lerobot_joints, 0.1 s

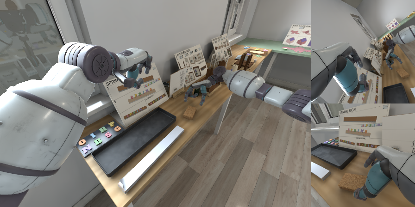R joints 53 46 -19 65 102 -76 -25, 728 -421 75, -29 60 -74, 90 44 0, 56, tips 22 6 153, 22 111 155, 9 55 93. L joints 77 42 -46 118 72 -49 -4, 681 -20 394, 30 -43 -85, -35 78 -52, 12, tips 23 -35 133, 26 -82 136, 9 -54 92. Torso joints 485. Base. Camera 252 227 633, 66 -46 -60, -59 -81 -3
{"right_j1.pos": 52.9, "right_j2.pos": 46.1, "right_j3.pos": -19.5, "right_j4.pos": 64.5, "right_j5.pos": 101.6, "right_j6.pos": -76.4, "right_j7.pos": -24.6, "right_grip.pos": 47, "right_thumb_x.pos": 21.7, "right_thumb_y.pos": 6.2, "right_thumb_z.pos": 153.3, "right_index_x.pos": 21.6, "right_index_y.pos": 110.5, "right_index_z.pos": 154.8, "right_middle_x.pos": 8.7, "right_middle_y.pos": 54.5, "right_middle_z.pos": 93.3, "left_j1.pos": 76.7, "left_j2.pos": 41.7, "left_j3.pos": -46.1, "left_j4.pos": 118.2, "left_j5.pos": 71.9, "left_j6.pos": -48.8, "left_j7.pos": -3.8, "left_grip.pos": 10, "left_thumb_x.pos": 23.4, "left_thumb_y.pos": -35.3, "left_thumb_z.pos": 133.3, "left_index_x.pos": 26.5, "left_index_y.pos": -81.9, "left_index_z.pos": 136.0, "left_middle_x.pos": 8.6, "left_middle_y.pos": -54.2, "left_middle_z.pos": 92.0, "t1.pos": 484.8, "forward.pos": 0.0, "left.pos": 0.0, "turn_left.pos": 0.0}

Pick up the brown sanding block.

{"right_j1.pos": 52.9, "right_j2.pos": 46.0, "right_j3.pos": -19.5, "right_j4.pos": 64.5, "right_j5.pos": 101.6, "right_j6.pos": -76.4, "right_j7.pos": -24.6, "right_grip.pos": 47, "right_thumb_x.pos": 21.7, "right_thumb_y.pos": 6.2, "right_thumb_z.pos": 153.3, "right_index_x.pos": 21.5, "right_index_y.pos": 110.6, "right_index_z.pos": 154.8, "right_middle_x.pos": 8.7, "right_middle_y.pos": 54.5, "right_middle_z.pos": 93.2, "left_j1.pos": 74.3, "left_j2.pos": 46.3, "left_j3.pos": -47.0, "left_j4.pos": 117.5, "left_j5.pos": 81.6, "left_j6.pos": -48.1, "left_j7.pos": -14.6, "left_grip.pos": 13, "left_thumb_x.pos": 23.4, "left_thumb_y.pos": -33.6, "left_thumb_z.pos": 133.5, "left_index_x.pos": 26.2, "left_index_y.pos": -83.2, "left_index_z.pos": 136.1, "left_middle_x.pos": 8.6, "left_middle_y.pos": -54.3, "left_middle_z.pos": 92.5, "t1.pos": 484.6, "forward.pos": -0.2, "left.pos": 0.1, "turn_left.pos": 0.0}
